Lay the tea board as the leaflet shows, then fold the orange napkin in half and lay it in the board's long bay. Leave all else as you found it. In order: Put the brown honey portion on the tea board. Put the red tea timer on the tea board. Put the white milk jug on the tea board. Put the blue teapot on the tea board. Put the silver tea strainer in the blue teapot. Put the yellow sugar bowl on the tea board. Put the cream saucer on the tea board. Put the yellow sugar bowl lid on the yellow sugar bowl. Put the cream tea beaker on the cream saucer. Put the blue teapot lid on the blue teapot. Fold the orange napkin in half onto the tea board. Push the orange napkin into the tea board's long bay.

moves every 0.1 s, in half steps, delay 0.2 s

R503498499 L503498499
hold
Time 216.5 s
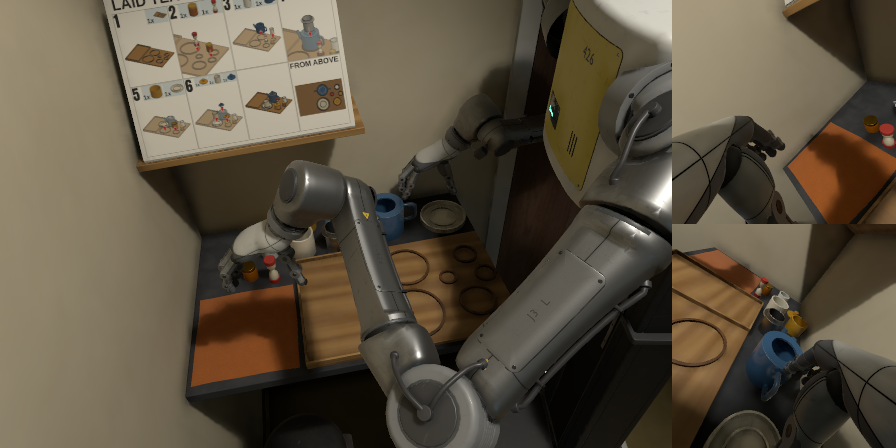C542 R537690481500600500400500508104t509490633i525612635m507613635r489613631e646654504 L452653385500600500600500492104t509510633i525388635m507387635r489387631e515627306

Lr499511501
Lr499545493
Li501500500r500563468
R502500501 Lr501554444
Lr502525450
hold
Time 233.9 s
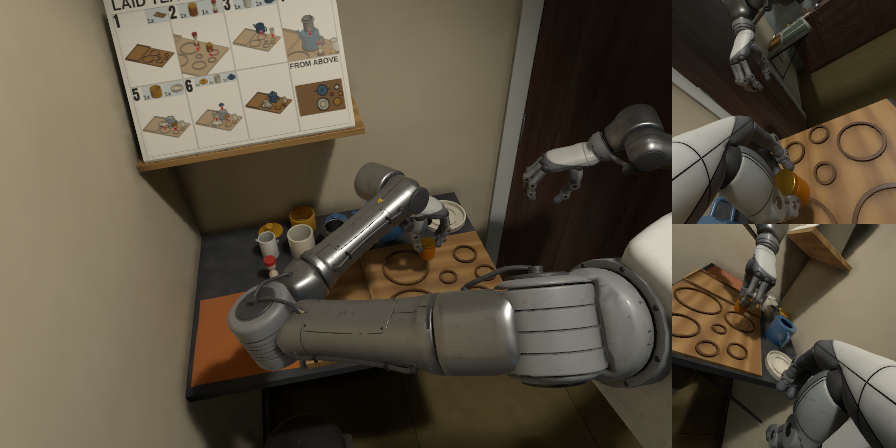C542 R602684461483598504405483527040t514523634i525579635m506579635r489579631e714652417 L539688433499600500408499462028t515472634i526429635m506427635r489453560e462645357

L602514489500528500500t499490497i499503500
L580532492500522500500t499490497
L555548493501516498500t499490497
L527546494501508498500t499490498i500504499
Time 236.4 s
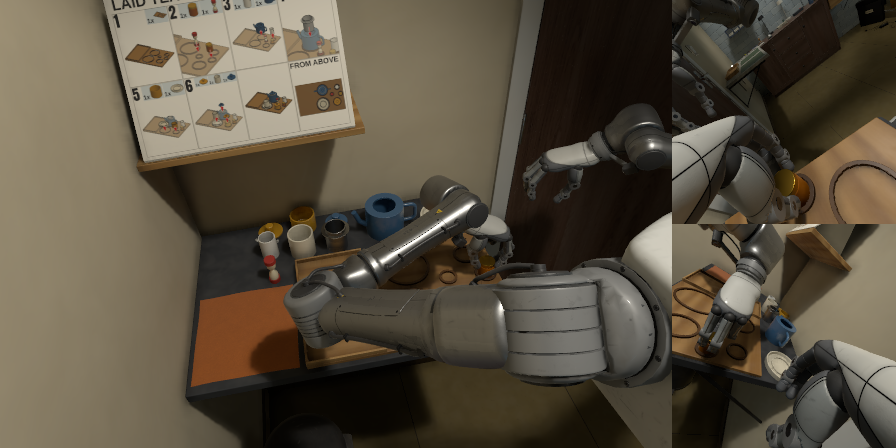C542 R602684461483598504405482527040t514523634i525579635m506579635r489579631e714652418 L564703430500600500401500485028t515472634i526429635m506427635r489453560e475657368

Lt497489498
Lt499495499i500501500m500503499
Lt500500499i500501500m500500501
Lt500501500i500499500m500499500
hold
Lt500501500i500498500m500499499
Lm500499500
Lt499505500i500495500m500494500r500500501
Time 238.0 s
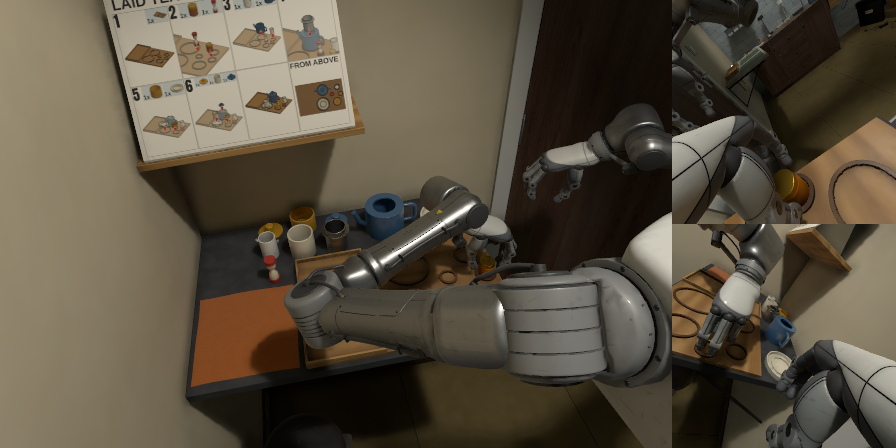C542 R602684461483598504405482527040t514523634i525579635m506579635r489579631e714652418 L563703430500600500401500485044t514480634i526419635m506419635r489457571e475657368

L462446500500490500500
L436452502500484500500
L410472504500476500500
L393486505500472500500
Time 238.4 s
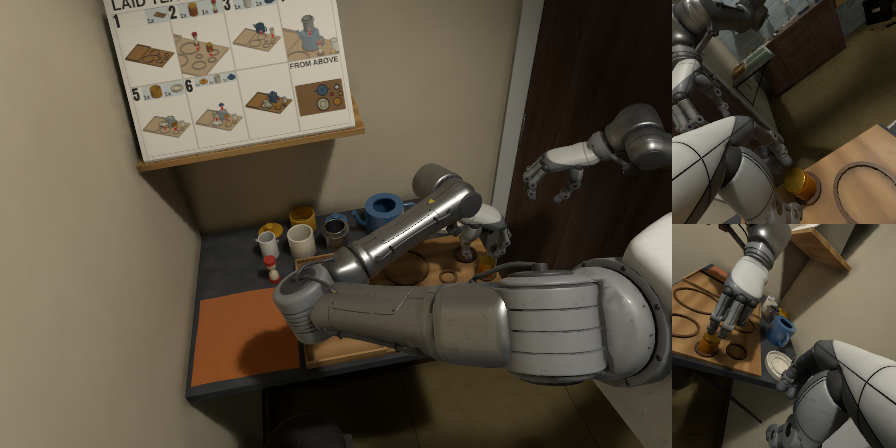C542 R602684461483598504405482527040t514523634i525579635m506579635r489579631e714652418 L556693430500600500403500478044t514480634i526419635m506419635r489457571e469650365

L389492506500470500500
L389494506500470500500
L391494507500472500500
L391494507500472500500
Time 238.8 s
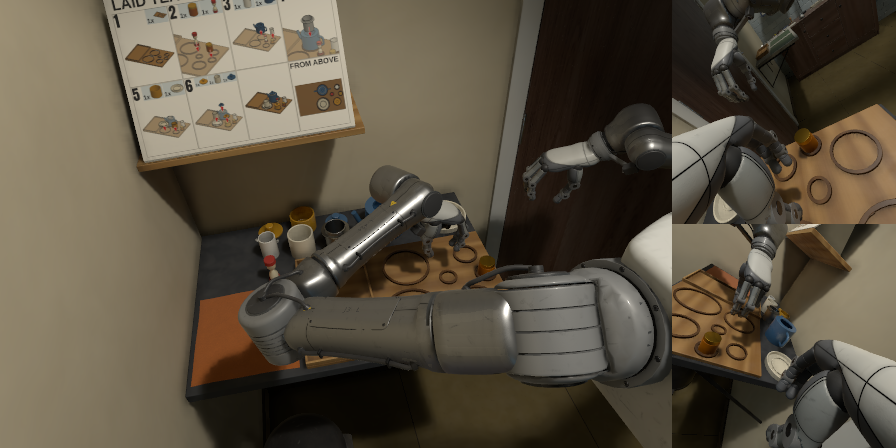C542 R602684461483598504405482527040t514523634i525579635m506579635r489579631e714652418 L532691432500600500410500457044t514480634i526419635m506419635r489457571e459644351

L391494507499470502500
L391494507499470502500
L391494507499470502500
L391494507500470500500
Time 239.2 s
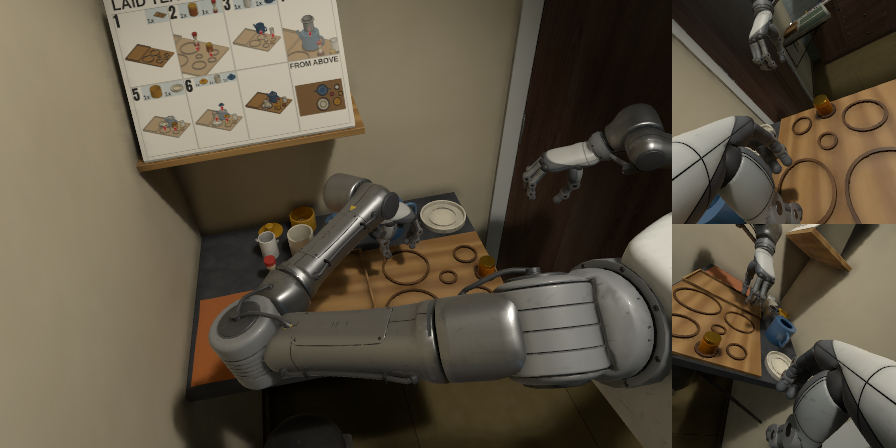C542 R602684461483598504405482527040t514523634i525579635m506579635r489579631e714652418 L508690434500600500421500438044t514480634i526419635m506419635r489457571e454638339

L391494505500470500500
L391492507501472503500
L391494507501472503500
L393494507499470502500e494480485
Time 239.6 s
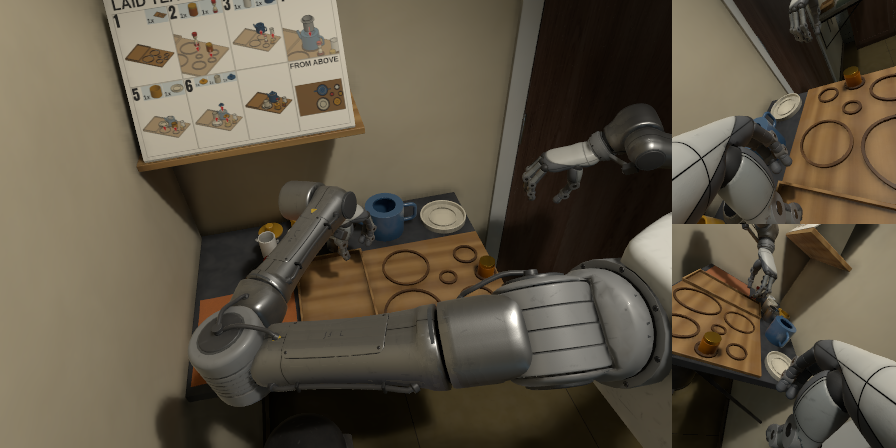C542 R602684461483598504405482527040t514523634i525579635m506579635r489579631e714652418 L483689435501600500437500422044t514480634i526419635m506419635r489457571e451632331

L393494507499470502500
L391492507499470502500
L393492507501470503500
L395492506501472503500
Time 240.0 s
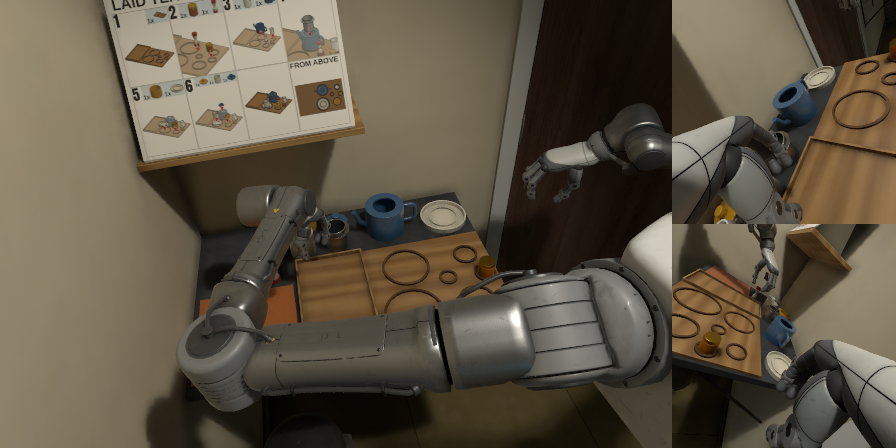C542 R602684461483598504405483527040t514523634i525579635m506579635r489579631e714652418 L459688437501600499456500410044t514480634i526419635m506419635r489457571e450629329

L397494506501472503500
L410494504499476502500
L436494504499482502500
L463496503501488503500
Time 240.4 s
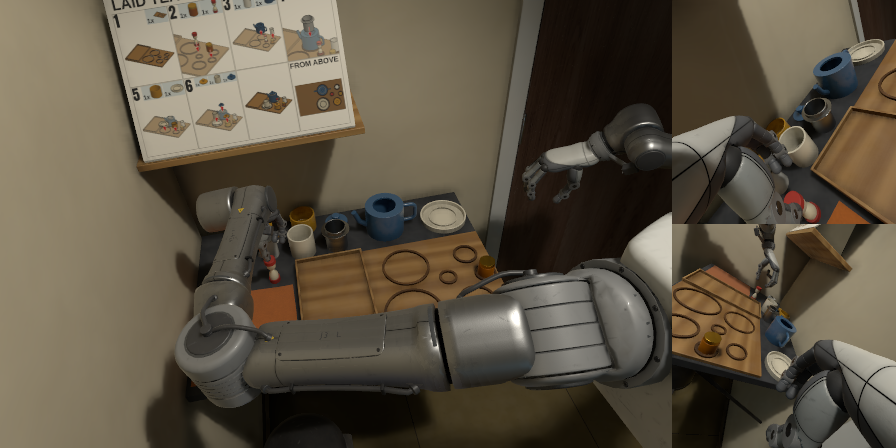C542 R602684461483598504405483527040t514523634i525579635m506579635r489579631e714652418 L436687439501600500475500403044t514480634i526419635m506419635r489457571e450628330

L487496500
hold
hold
hold
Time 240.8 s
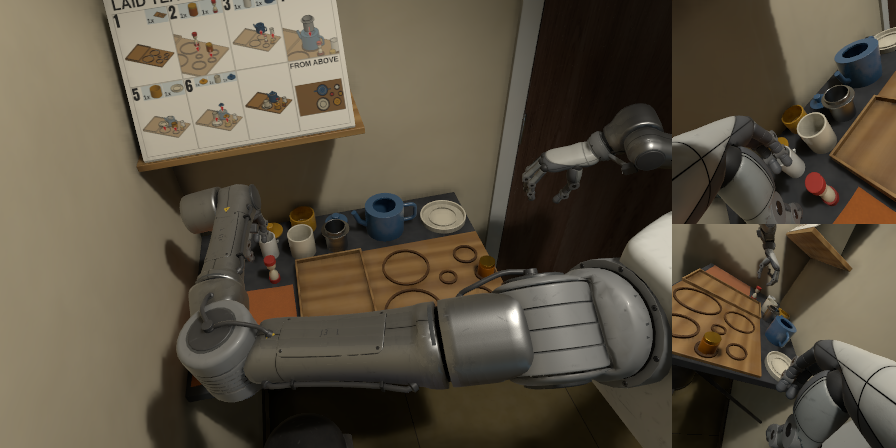C542 R602684461483598504405483527040t514523634i525579635m506579635r489579631e714652418 L431686439500600500481500402044t514480634i526419635m506419635r489457571e450628331

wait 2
L506498500
hold
L504496499
hold
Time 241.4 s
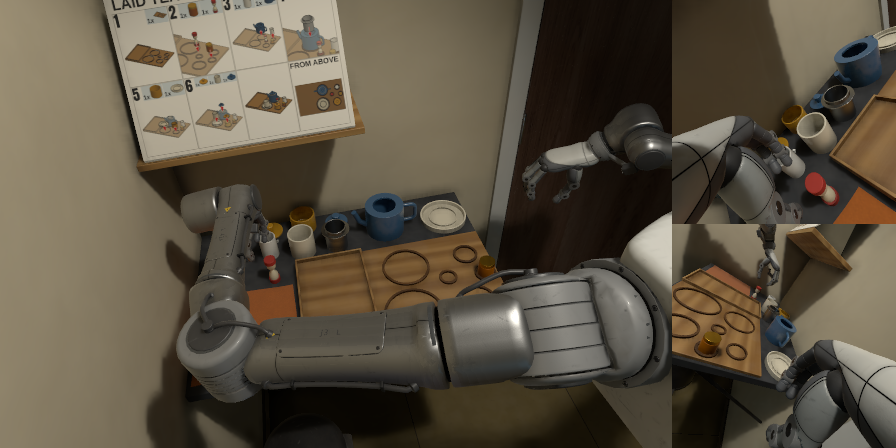C542 R602684461483598504405483527040t514523634i525579635m506579635r489579631e714652418 L432686439500600500480500402044t514480634i526419635m506419635r489457571e450628331

hold
L516504497
L529512495
L532522493
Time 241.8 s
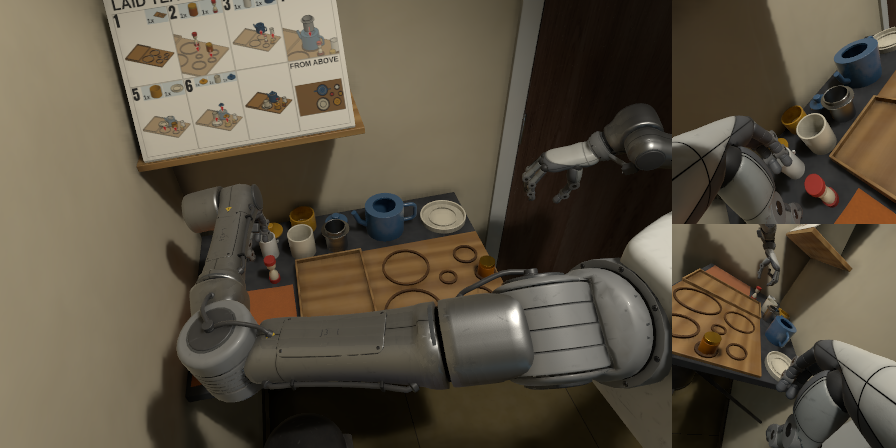C542 R602684461483598504405483527040t514523634i525579635m506579635r489579631e714652418 L433687439500600500480500402044t514480634i526419635m506419635r489457571e450628331

L525530493
L516530497
L505528497t500499500i500501500m500501500
L501520498t501496500i500504500m500504500
